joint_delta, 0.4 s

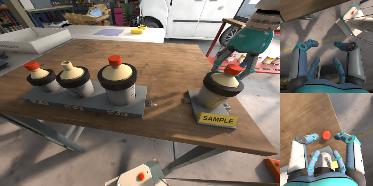R joints 37 93 -58 129 -101 68 61, 304 -404 69, 1 0 -100, -98 21 0, 58, tips 0 -36 123, 36 0 123, 0 36 123, -36 0 123. L joints 78 96 -74 126 -78 82 -44, 350 380 217, 0 0 -100, 0 -100 0, 58, tips 0 35 123, 35 0 123, 0 -36 123, -36 0 123. Torso joints 505. Base. Head -21 46. Camera 151 -29 250, 65 -25 -72, -36 -93 0

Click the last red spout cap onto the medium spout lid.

R491487492491483493482501t500500500i500500500m500500500r499500500 L500500500500500500500501t500500500i500500500m500500500r500500500 B500500500
